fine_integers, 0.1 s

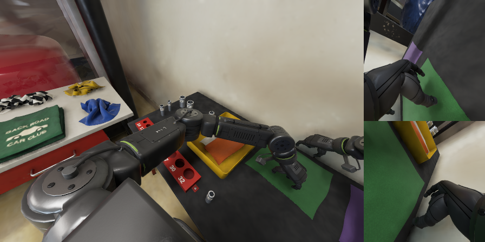R 712 -232 54, 32 -10 -94, 31 95 0, 38, tips 12 5 104, 12 75 105, 5 36 62, -8 34 56, -18 32 50. L 500 -161 54, 25 -9 -97, 31 95 -1, 39, tips 13 -4 105, 12 -74 106, 6 -37 62, -8 -34 56, -18 -33 50. Base. Head 36 44. Camera 121 47 540, 58 43 -69, 59 -81 0
71234,-23178,5433,4390,27624,-705,3816,1212,459,10430,1247,7455,10521,512,3615,6200,-837,3360,5559,-1816,3226,4974,49961,-16094,5404,4481,28466,-695,3924,1285,-383,10471,1246,-7440,10558,553,-3693,6225,-822,-3392,5554,-1775,-3280,5014,0,0,0,6313,7616

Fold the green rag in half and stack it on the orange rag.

71213,-23175,3701,4389,27623,-709,3801,1220,512,10428,1253,7429,10520,509,3570,6172,-842,3352,5562,-1794,3229,4978,50014,-16104,3615,4476,28465,-695,3959,1251,-388,10469,1249,-7460,10557,551,-3699,6171,-824,-3396,5553,-1796,-3326,4949,1,-4,2,6313,7616
